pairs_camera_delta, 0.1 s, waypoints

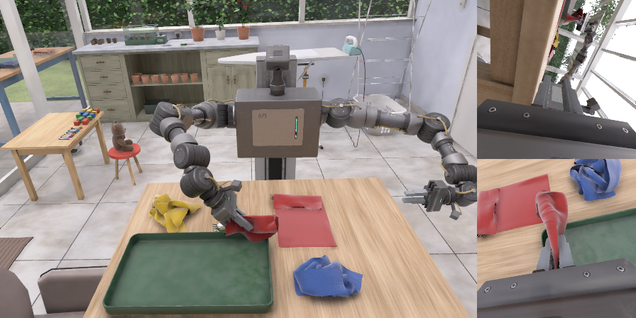R 30 196 1017, 70 63 33, -2 48 -88, 9. L 606 136 1214, -100 4 2, -4 -84 -55, 22. Base. Camera 756, -4 -88 -48

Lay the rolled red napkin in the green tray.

R: position x=-39 y=+37 z=-2 rotation rx=+0.1 ry=-0.1 rz=+0.2 grip=-1 | L: position x=+0 y=+0 z=+0 rotation rx=+0.2 ry=-0.3 rz=+0.4
